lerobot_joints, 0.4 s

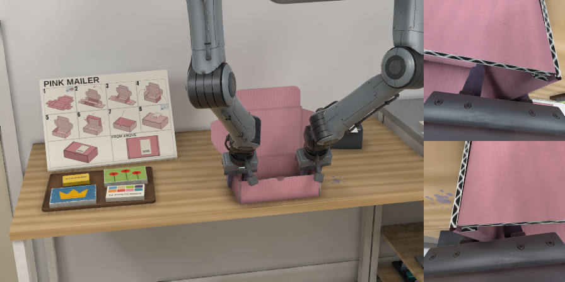R joints -21 -3 -27 70 31 -17 4, 291 -118 766, 56 -11 -82, 5 99 -10, 28. L joints -19 3 -30 73 21 -22 11, 303 104 768, 54 -4 -84, 6 100 -1, 34. Torso joints 661. Base. Camera -1366 534 1585, 91 -19 -37, -22 -98 -2
{"right_j1.pos": -21.0, "right_j2.pos": -3.1, "right_j3.pos": -27.3, "right_j4.pos": 69.9, "right_j5.pos": 31.3, "right_j6.pos": -17.2, "right_j7.pos": 3.7, "right_grip.pos": 29, "left_j1.pos": -19.3, "left_j2.pos": 3.2, "left_j3.pos": -30.5, "left_j4.pos": 73.2, "left_j5.pos": 21.2, "left_j6.pos": -22.3, "left_j7.pos": 11.0, "left_grip.pos": 36, "t1.pos": 661.4, "forward.pos": 0.0, "left.pos": 0.0, "turn_left.pos": 0.0}

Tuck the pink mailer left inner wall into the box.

{"right_j1.pos": -20.3, "right_j2.pos": -3.6, "right_j3.pos": -27.4, "right_j4.pos": 66.8, "right_j5.pos": 31.5, "right_j6.pos": -13.8, "right_j7.pos": 4.8, "right_grip.pos": 29, "left_j1.pos": -19.9, "left_j2.pos": 4.5, "left_j3.pos": -29.4, "left_j4.pos": 74.4, "left_j5.pos": 18.9, "left_j6.pos": -22.1, "left_j7.pos": 12.3, "left_grip.pos": 12, "t1.pos": 660.6, "forward.pos": 0.0, "left.pos": 0.0, "turn_left.pos": 0.0}
